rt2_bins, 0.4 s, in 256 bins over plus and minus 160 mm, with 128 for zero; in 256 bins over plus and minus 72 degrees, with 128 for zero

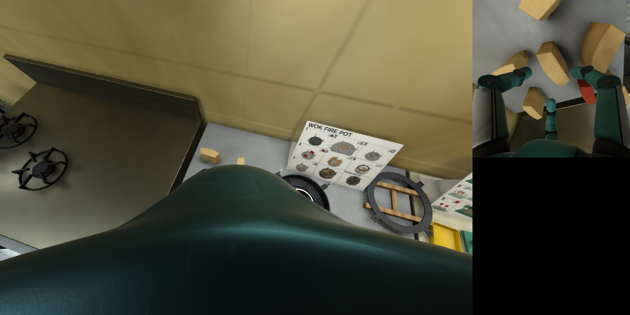R 289 43 164, 12 4 -99, -28 96 1, 73, tips 0 -45 152, 38 22 152, -39 23 152. Base. Camera 90 -2 912, 41 -1 -91, -2 -100 0

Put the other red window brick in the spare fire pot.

0 120 204 125 128 128 163 129 128 128 128 128 128 128 128 128 128 128 128 128
